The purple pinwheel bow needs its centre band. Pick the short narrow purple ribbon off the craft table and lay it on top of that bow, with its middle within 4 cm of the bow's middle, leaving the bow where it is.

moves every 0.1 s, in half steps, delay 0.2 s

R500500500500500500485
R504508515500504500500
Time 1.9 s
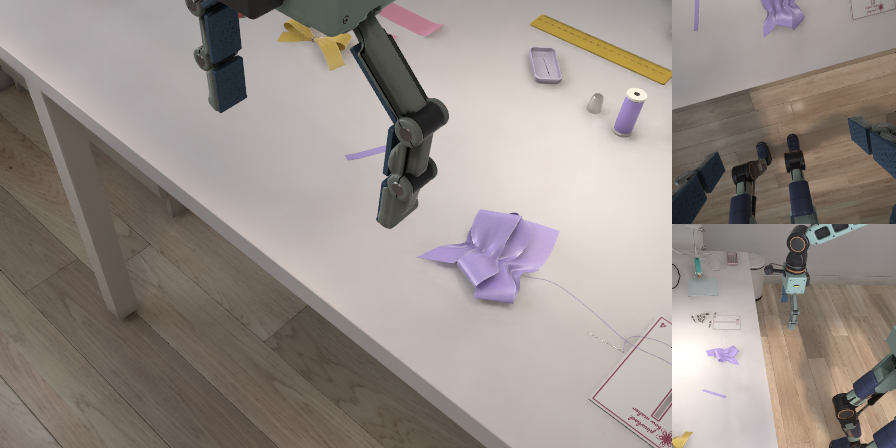C549 R495582338500600500573500432138e427467308

R510518537501508498471
R516532562501510498500
R521542581501512498478
R523548589501514498500
R523548589503514497475
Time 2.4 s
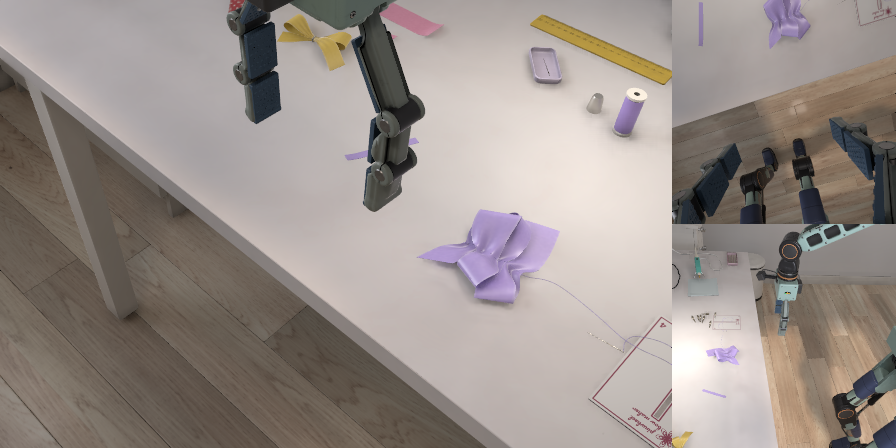C549 R498587348501600500569500428106e430470312

R523548589503512497500
R523550589503512495476
R523554589503514495500
R524556587503514497476
R523558583503514497500
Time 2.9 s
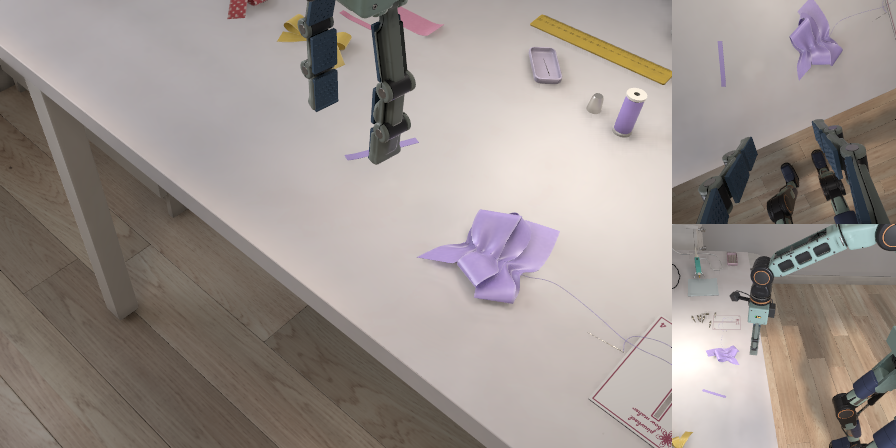C549 R505603375503600501558499419061e440488331

R523560581505514495475
R521562579505514495500
R520566577503512495487
R520570569503512495500
R517568560503512497500
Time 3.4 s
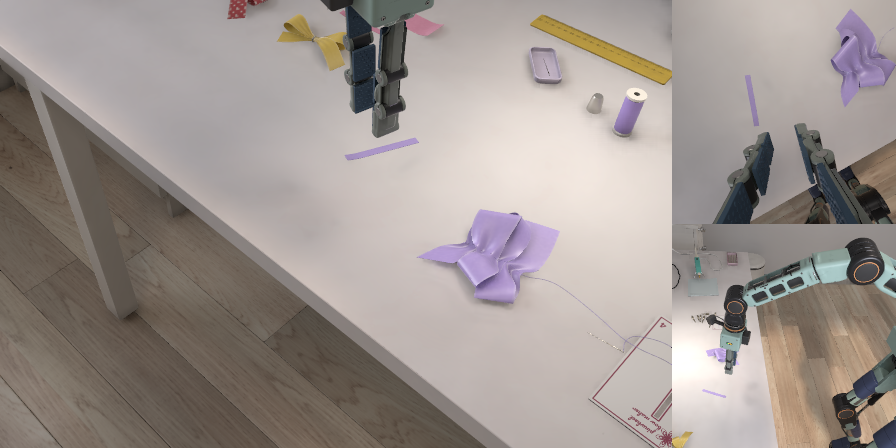C549 R510618395505600502548499412028e444506343

R514560546503512497500
R510550530503512495500
R506532517
hold
R501502502502500499500
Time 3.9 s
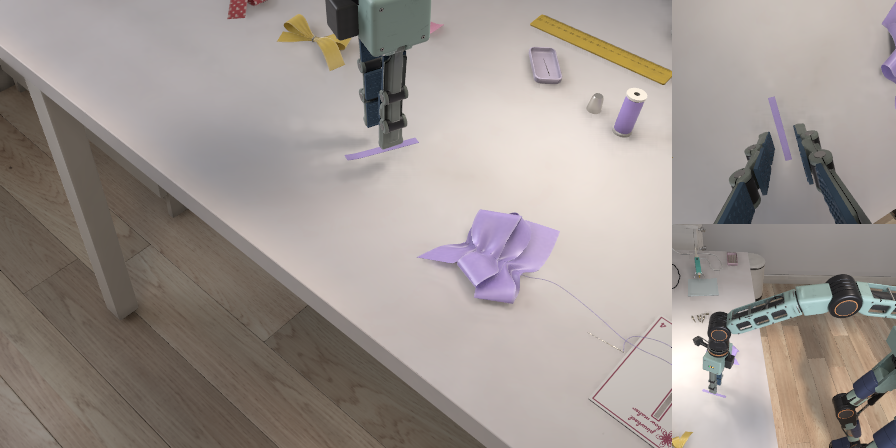C549 R514634408508600502538499407028e447530351

hold
hold
R500502500
R500506500
R501510502
R501510502502500499500
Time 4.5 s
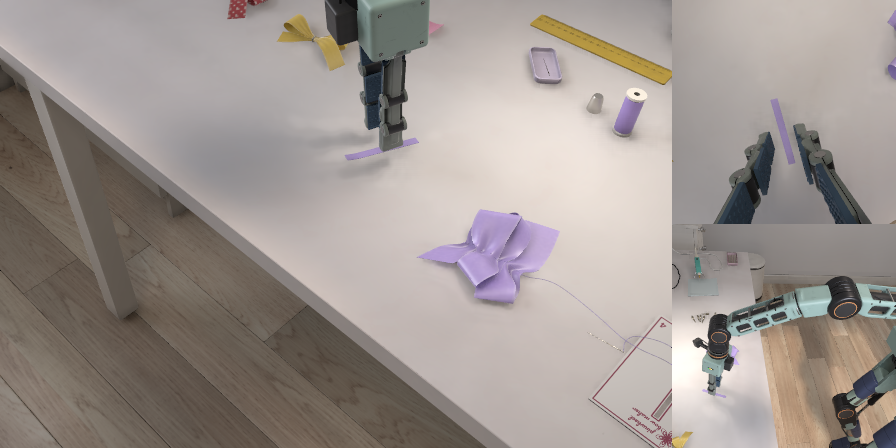C549 R514635408509600503538500407028e447532351

R501510502
R501508502
R500510500
R500510500
R500510500
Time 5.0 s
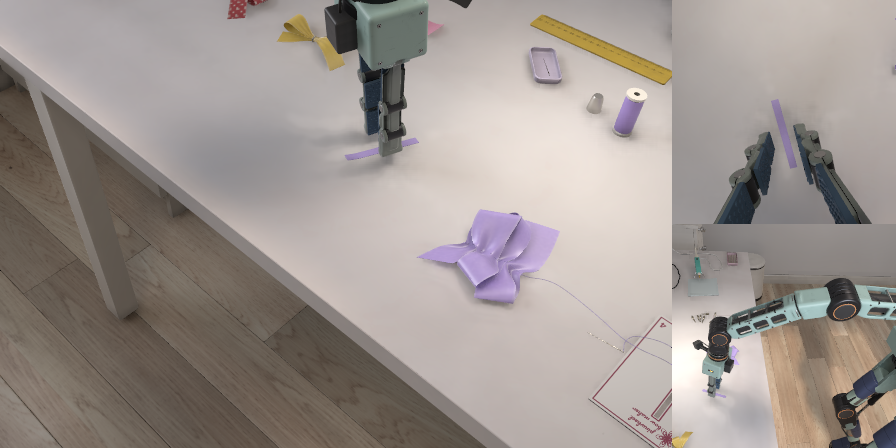C549 R514637409509600504538500407028e448534351

R500510500
R500510500
R500510500
R500500500
hold
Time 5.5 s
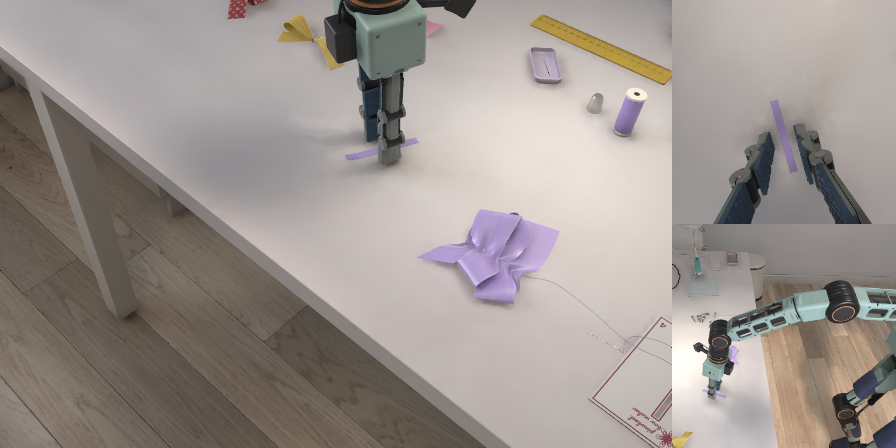C549 R514640409509600504538501407028e448536351

hold
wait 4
R500504500
R500508500
R500510500
R500512500500500500472
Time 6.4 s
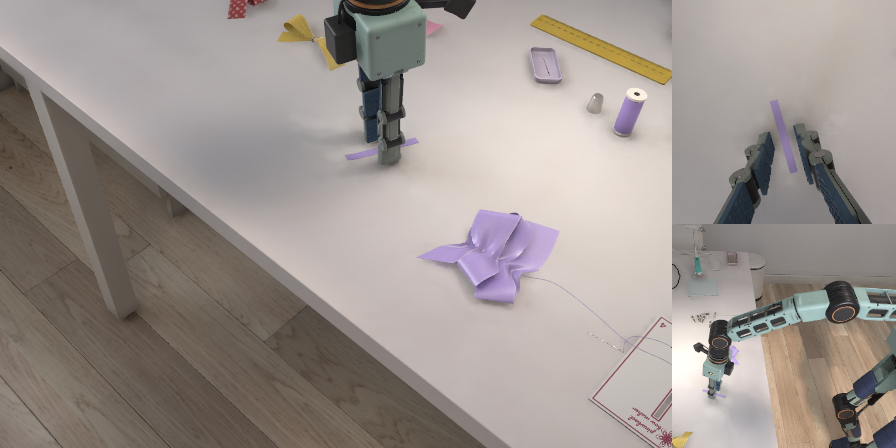C549 R514640409509600504538500407028e448536351

hold
hold
hold
hold
R498508501
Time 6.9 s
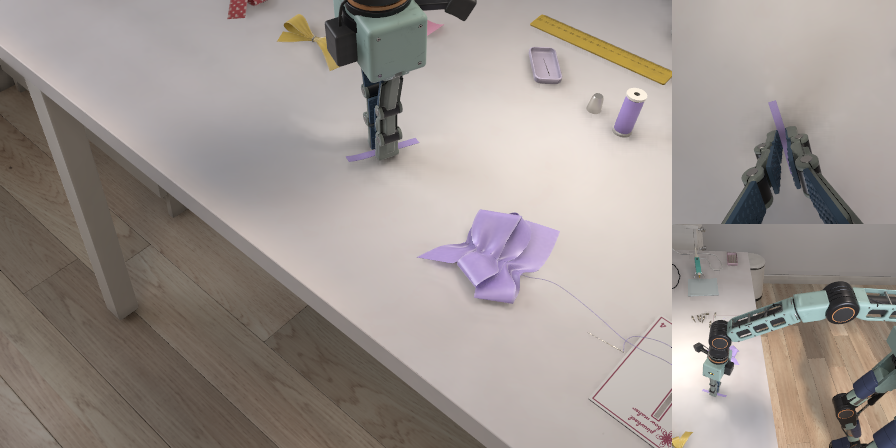C549 R514641408509600504538500407002e448536351

R498502501
R501472498
R504436493
R515420478
R521430468
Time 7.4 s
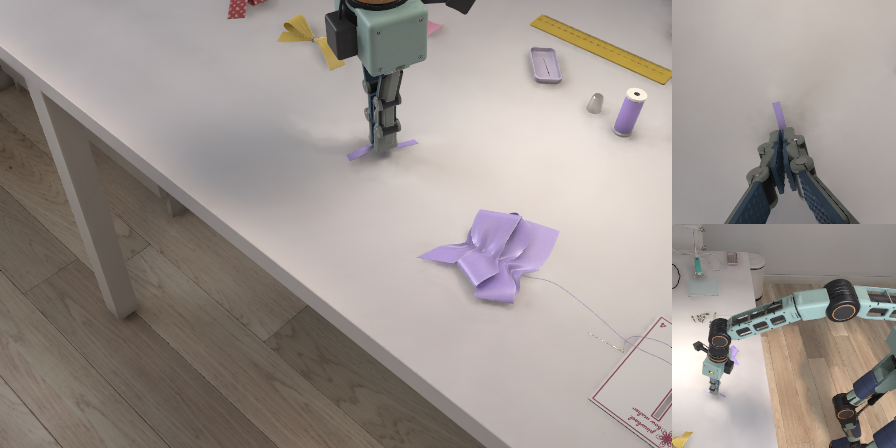C549 R514634408509599504538500407001e447531351

R515462478
R506488492
hold
R500500500
hold
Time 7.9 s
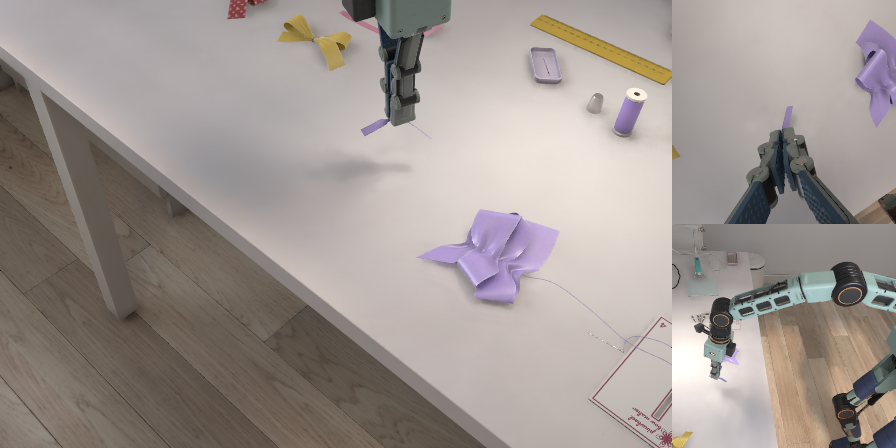C549 R517625403509599504538501407001e448523348

hold
hold
hold
hold
hold
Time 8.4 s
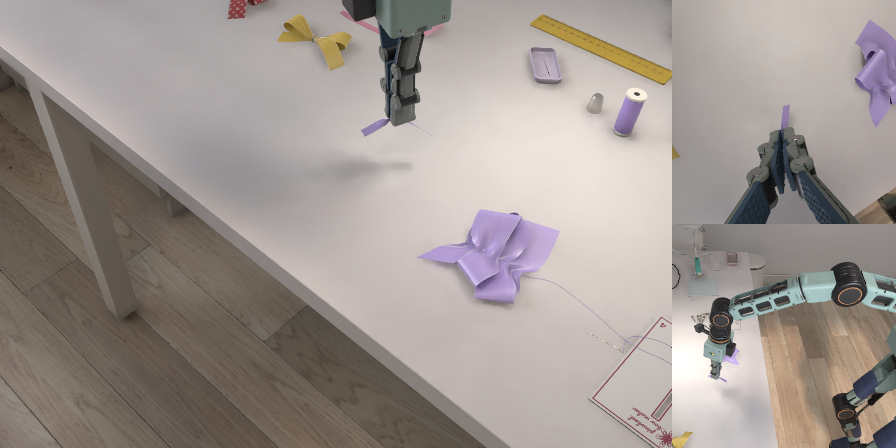C549 R517625403509600504538500407001e448523348

hold
hold
hold
hold
hold
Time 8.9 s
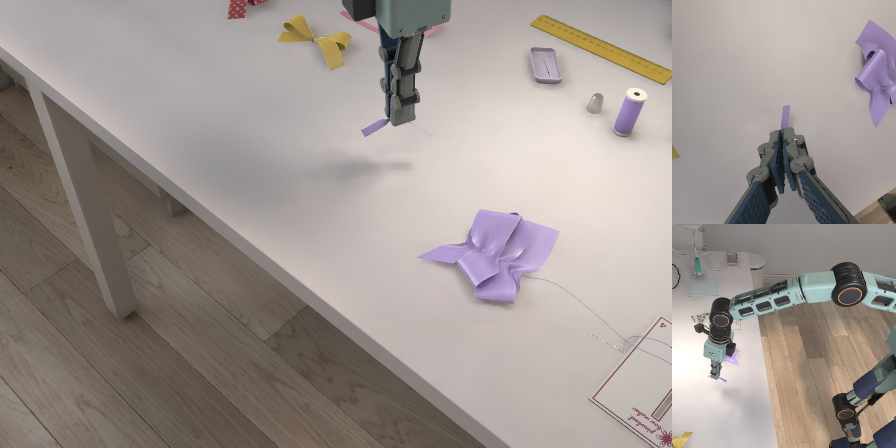C549 R517625403509600504538500407001e448523348

hold
hold
hold
hold
hold
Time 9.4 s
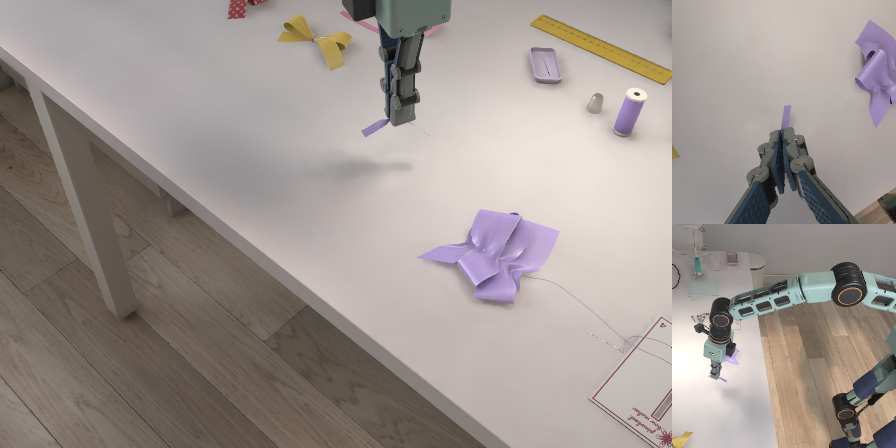C549 R517625403509600504538500407001e448523348

hold
hold
hold
hold
hold
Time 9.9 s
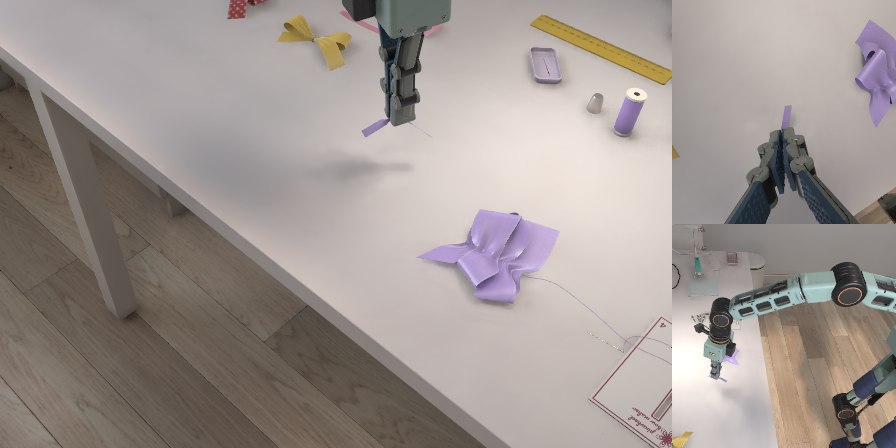C549 R517625403509600504538500407001e448523348

hold
hold
hold
hold
hold
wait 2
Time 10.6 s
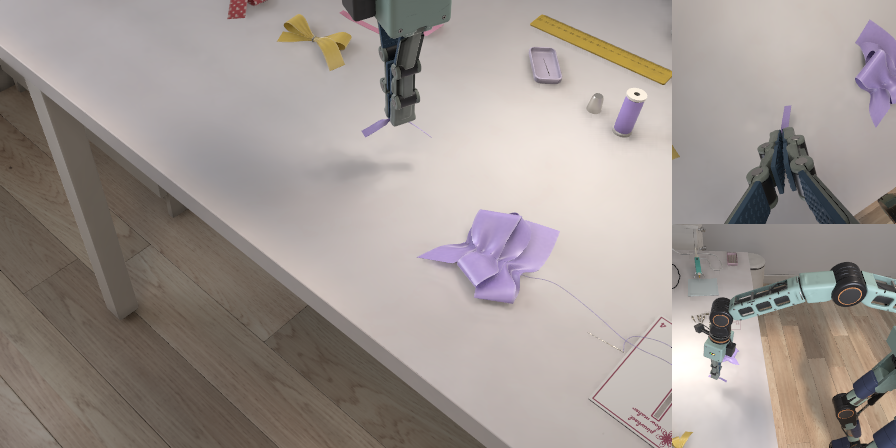C549 R517625403509600504538500407001e448523348

hold
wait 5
R513500480500490500500
R529498460500478500500
R544496439500472500500
R548498432500470500500
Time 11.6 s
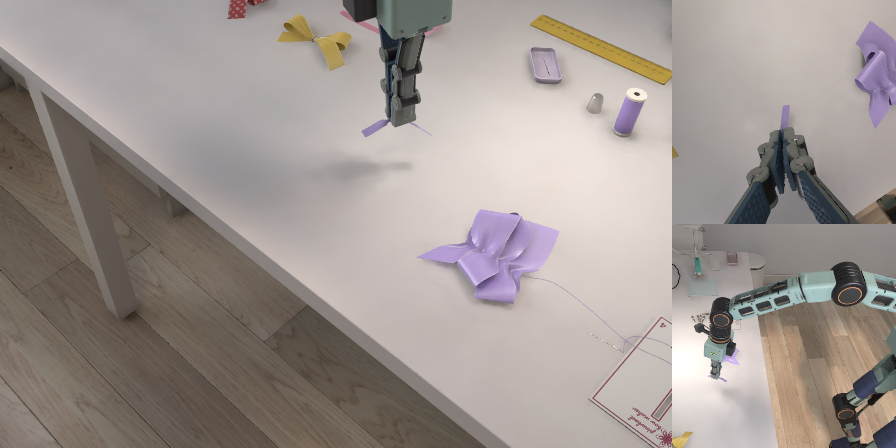C549 R519625401509600504543500410001e450521345

R549502427500470500500
R549504427500470500500
R550512429498468501500
R547522434498470501500
R539534444500474500500
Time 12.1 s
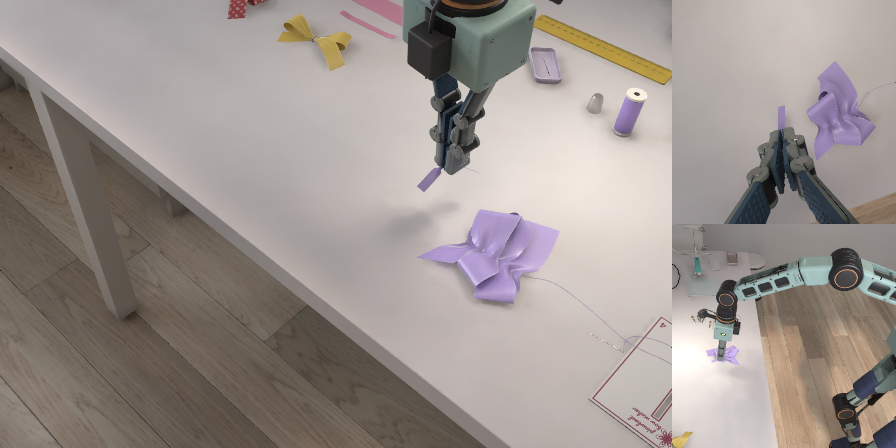C549 R532625382507600507567500425001e460521333

R527542460500478500500
R515538480
R506528492
R502514499
hold
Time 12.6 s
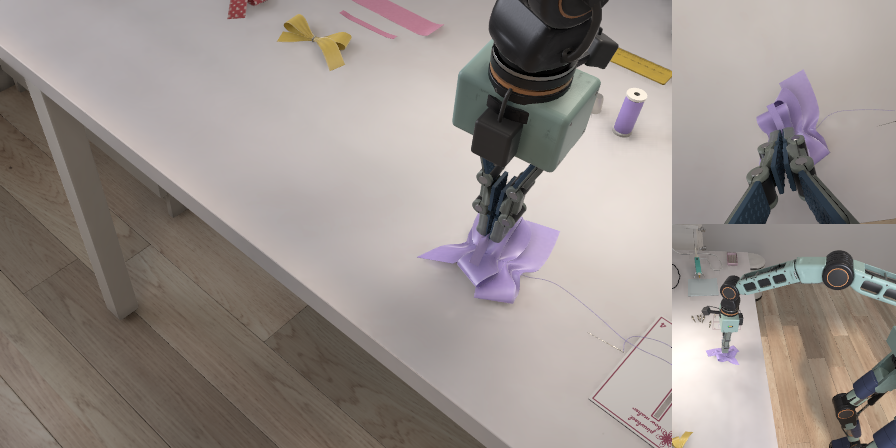C549 R540634371505600508579501439001e465529328

hold
R498500501
hold
hold
hold
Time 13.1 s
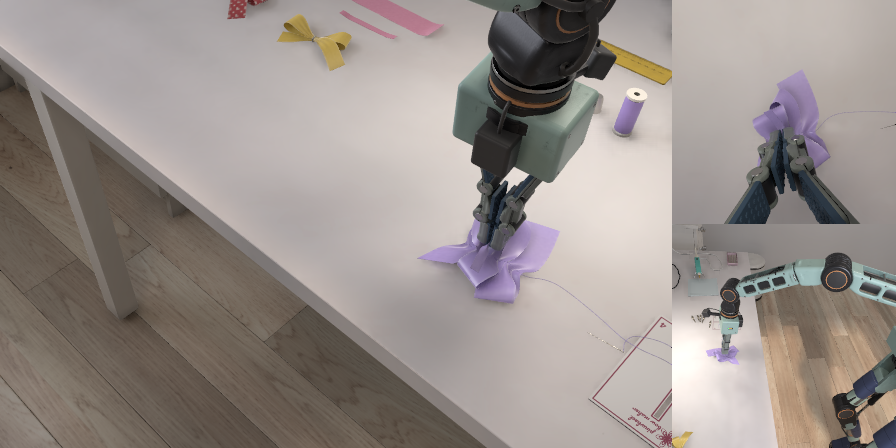C549 R540635371505600508579500439001e465529328

R500500500500498500521
hold
hold
hold
R500496500
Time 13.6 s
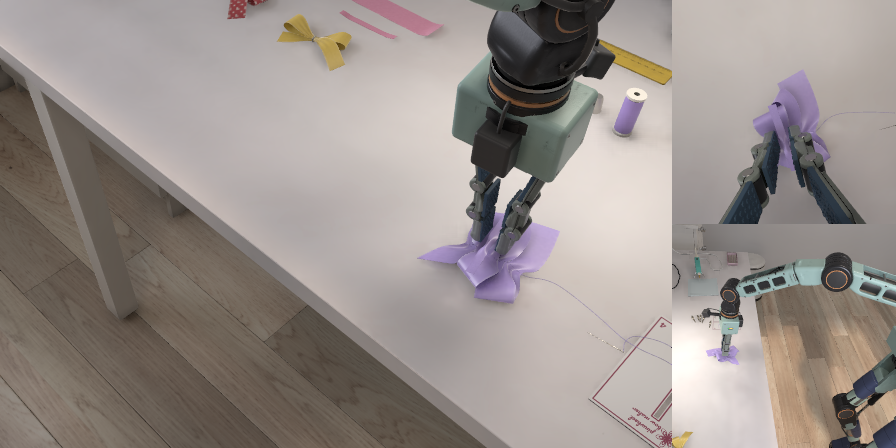C549 R540635371505600508580500439021e465529328

R500480500
R498458499500500500516
R490432494
R483416490500500500532
R473414484
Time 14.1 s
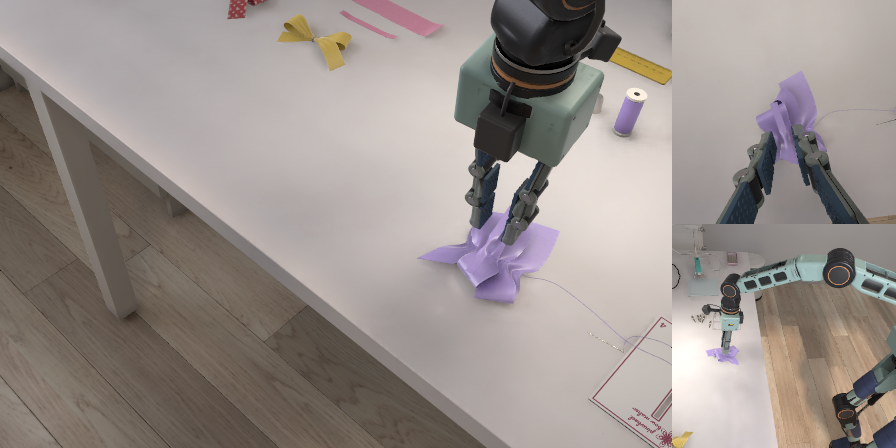C549 R539627370506600508580500439030e464522327

R466422482501500502528
R466438480
R470454481
R483476490
R493492498
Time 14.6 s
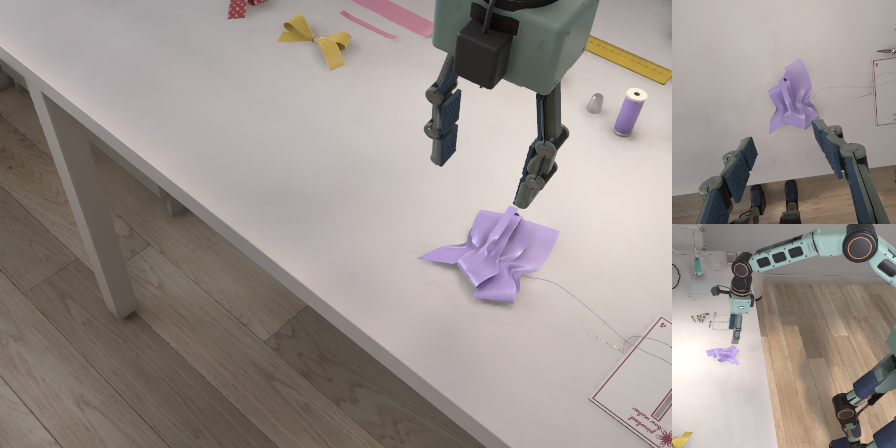C549 R532608366506599509580500439070e458503323

hold
hold
hold
hold
hold
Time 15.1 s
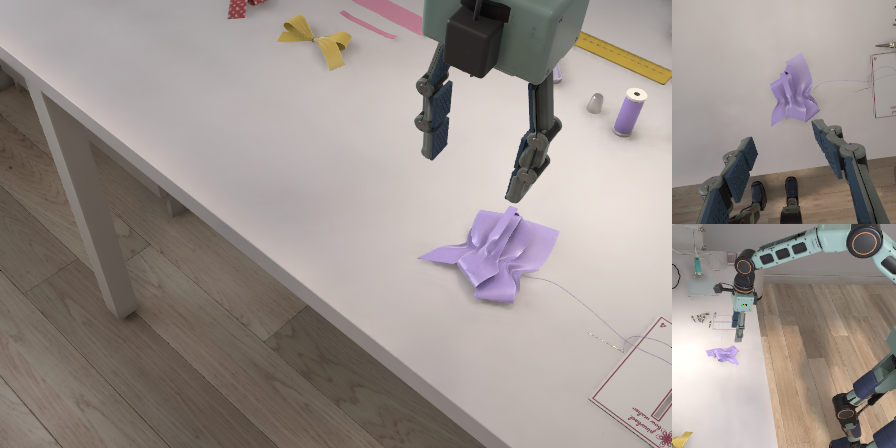C549 R530607365505600508580501439070e456500322

hold
hold
hold
hold
hold
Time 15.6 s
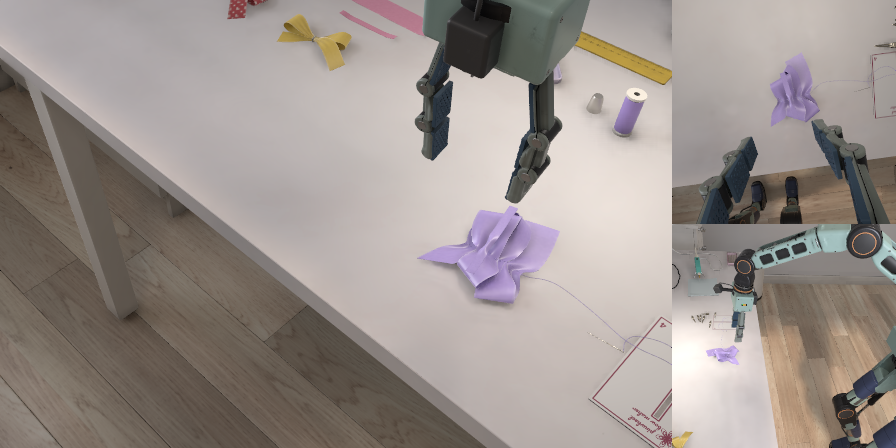C549 R530607365505600508580501439070e456500322

done
